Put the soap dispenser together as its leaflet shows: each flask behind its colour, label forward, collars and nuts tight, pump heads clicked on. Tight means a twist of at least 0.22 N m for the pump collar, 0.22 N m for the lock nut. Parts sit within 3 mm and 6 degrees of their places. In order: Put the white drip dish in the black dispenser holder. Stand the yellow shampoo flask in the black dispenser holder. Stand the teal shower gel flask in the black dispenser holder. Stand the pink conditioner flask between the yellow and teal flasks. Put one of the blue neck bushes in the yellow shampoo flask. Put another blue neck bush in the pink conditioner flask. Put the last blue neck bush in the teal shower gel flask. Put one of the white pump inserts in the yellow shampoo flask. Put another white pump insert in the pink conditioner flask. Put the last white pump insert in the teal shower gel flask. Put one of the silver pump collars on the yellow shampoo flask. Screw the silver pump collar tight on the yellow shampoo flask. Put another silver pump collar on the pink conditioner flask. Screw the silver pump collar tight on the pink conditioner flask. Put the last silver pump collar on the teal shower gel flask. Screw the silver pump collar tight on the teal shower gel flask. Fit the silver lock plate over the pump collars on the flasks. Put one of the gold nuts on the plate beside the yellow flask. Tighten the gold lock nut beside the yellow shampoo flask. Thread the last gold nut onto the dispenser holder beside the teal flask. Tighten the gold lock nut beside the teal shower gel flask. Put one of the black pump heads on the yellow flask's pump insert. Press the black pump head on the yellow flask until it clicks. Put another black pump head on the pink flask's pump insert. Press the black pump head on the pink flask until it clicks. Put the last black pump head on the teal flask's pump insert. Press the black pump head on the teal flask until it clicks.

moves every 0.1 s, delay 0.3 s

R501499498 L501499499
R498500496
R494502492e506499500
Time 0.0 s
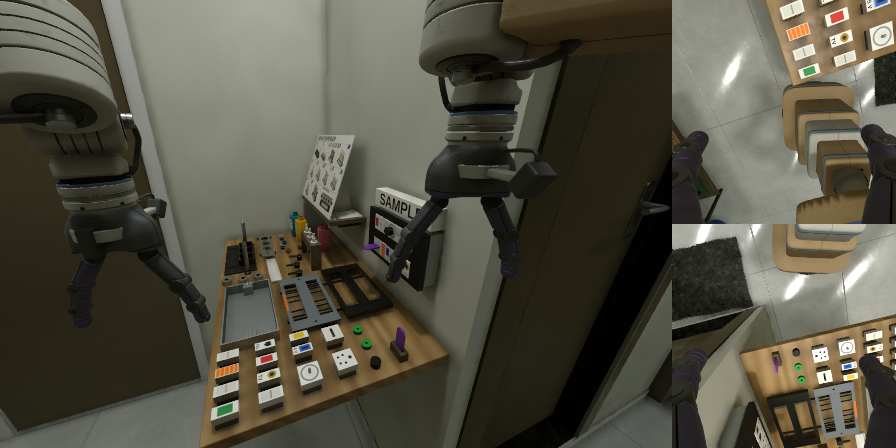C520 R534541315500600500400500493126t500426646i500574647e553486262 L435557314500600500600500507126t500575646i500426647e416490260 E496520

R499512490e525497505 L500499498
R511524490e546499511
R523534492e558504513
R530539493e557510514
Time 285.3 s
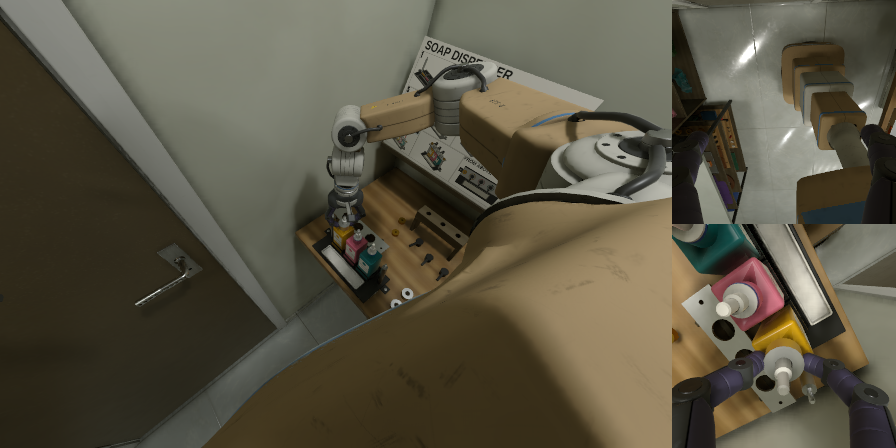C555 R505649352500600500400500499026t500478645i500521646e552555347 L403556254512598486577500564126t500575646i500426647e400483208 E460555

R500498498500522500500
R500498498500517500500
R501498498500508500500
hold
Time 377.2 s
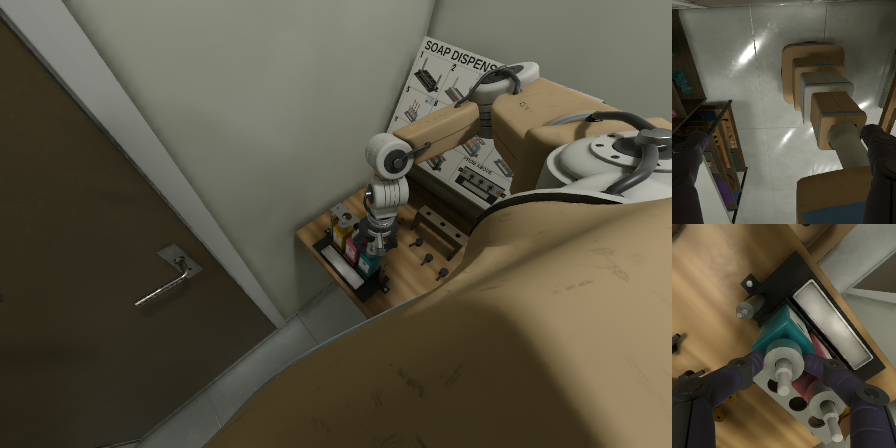C555 R524649330501600500403501525028t500477645i500521646e567554345 L403556254512598486577500564126t500575646i500426647e400483208 E460555

R500498498500500500500
hold
hold
R500499499500499500500t500508498i500489497
R500499499500494500500t500502500i500497500
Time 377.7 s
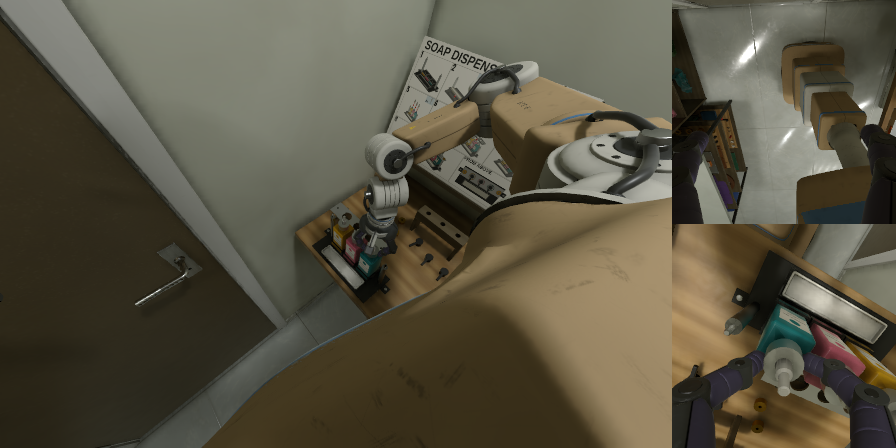C555 R524649330501600500409501542028t500477645i500521646e567554345 L403556254512598486577500564126t500575646i500426647e400483208 E460555

R500498498500474500500t500498500i500501500
R500498498500453500500t500497500i500503500
R500499498500442500500
R500499499500440500500e497495502
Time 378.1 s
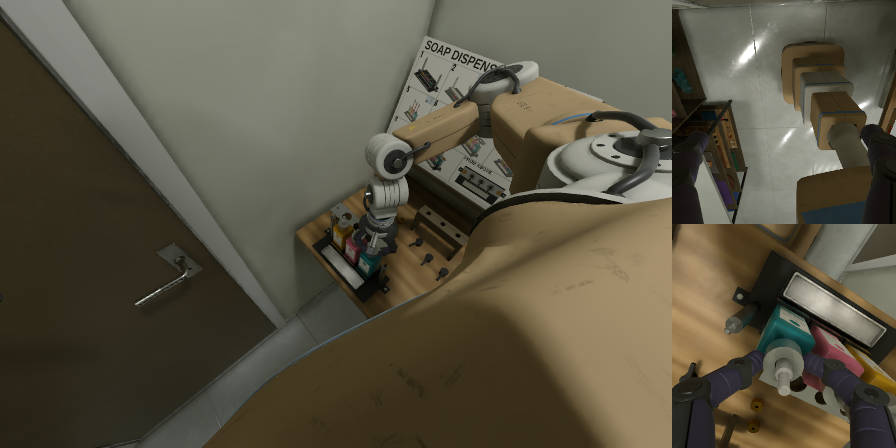C555 R524649330501600500406501534029t500477646i500522646e567554346 L403556254512598486577500564126t500575646i500426647e400483208 E460555

R500498499500440500500
R500498498500442500500i500501500
R500499497500441500500
R500499498500441500500i500501500
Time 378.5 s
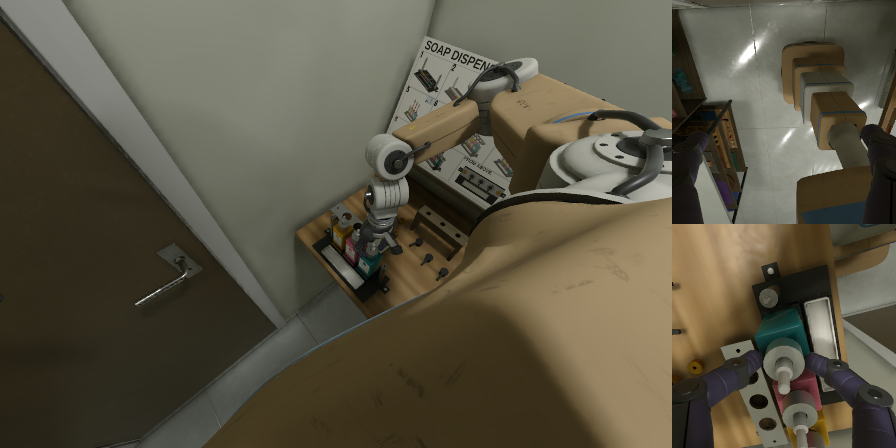C555 R524649330500600500418500442035t500474646i500525646e567553346 L403556254512598486577500564126t500575646i500426647e399483208 E460555

R500499499500441500500t500499500i500501500e496495502
R501499499500446500500
R500498498500466500500
R500498498500488500500
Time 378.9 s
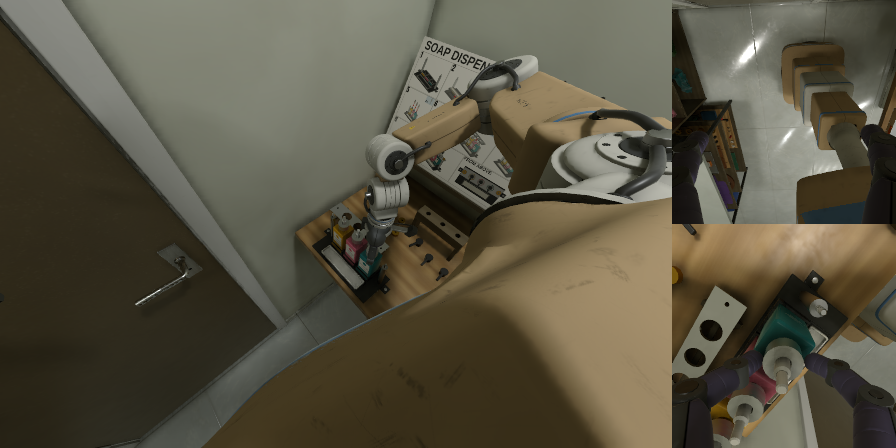C555 R524649329500600500483500402035t500474646i500525646e567552346 L403556254512598486577500564126t500575646i500426647e399483208 E460555

hold
hold
Rt500505500i500496500
hold
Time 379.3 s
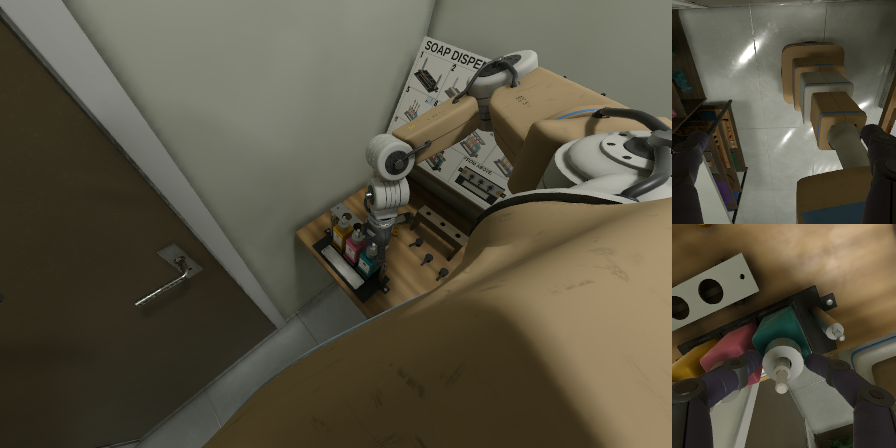C555 R524649329500600500524500403037t500473646i500526646e566551346 L403556254512598486577500564126t500575646i500426647e400483208 E460555

Ri500496500
R501499499t500501500i500500501
Rt500510497i500485495
Rt500520492i500470487
Rt500527487i500460479
